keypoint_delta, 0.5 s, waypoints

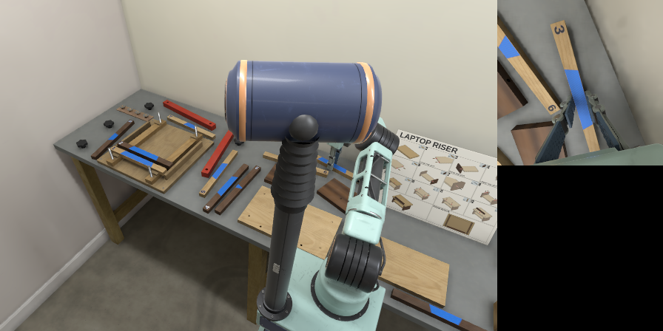R 387 964 1047, 0 100 -1, 66 0 75, 25. Base. Camera 991, 1 68 73, 100 -2 0

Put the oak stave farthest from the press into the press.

R482459496506501509492501494 B500500500
